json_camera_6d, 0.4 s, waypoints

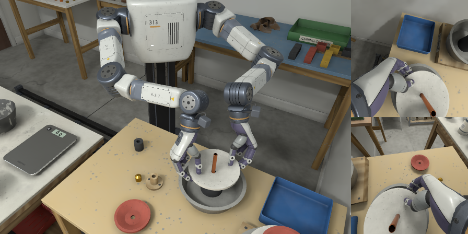R 59 173 846, 46 82 35, -85 52 -9, 11, tips 15 35 124, 24 66 125, 7 56 125, -10 43 56, -22 42 51. L 183 147 872, -50 86 9, -83 -44 -35, 7, tips 15 -40 123, 23 -65 125, 5 -58 125, -10 -43 56, -22 -42 51. Base. Camera 782, 0 -77 -63
{"right": {"position": [0.059, 0.173, 0.846], "rotation": [0.251, 0.254, -0.934, -0.852, 0.516, -0.089], "gripper": 0.011, "thumb": [0.015, 0.035, 0.124], "index": [0.024, 0.066, 0.125], "middle": [0.007, 0.056, 0.125], "ring": [-0.010, 0.043, 0.056], "little": [-0.022, 0.042, 0.051]}, "left": {"position": [0.183, 0.147, 0.872], "rotation": [0.257, 0.251, -0.933, -0.828, -0.441, -0.346], "gripper": 0.007, "thumb": [0.015, -0.040, 0.123], "index": [0.023, -0.065, 0.125], "middle": [0.005, -0.058, 0.125], "ring": [-0.010, -0.043, 0.056], "little": [-0.022, -0.042, 0.051]}, "base": [0.000, 0.000, 0.000]}

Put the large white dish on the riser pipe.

{"right": {"position": [0.058, 0.172, 0.846], "rotation": [0.251, 0.255, -0.934, -0.852, 0.516, -0.088], "gripper": 0.011, "thumb": [0.015, 0.033, 0.124], "index": [0.024, 0.066, 0.125], "middle": [0.007, 0.056, 0.125], "ring": [-0.011, 0.043, 0.056], "little": [-0.022, 0.041, 0.051]}, "left": {"position": [0.183, 0.146, 0.871], "rotation": [0.255, 0.252, -0.934, -0.829, -0.440, -0.345], "gripper": 0.007, "thumb": [0.015, -0.038, 0.123], "index": [0.023, -0.066, 0.125], "middle": [0.005, -0.058, 0.125], "ring": [-0.011, -0.042, 0.056], "little": [-0.022, -0.042, 0.051]}, "base": [0.000, 0.000, 0.000]}
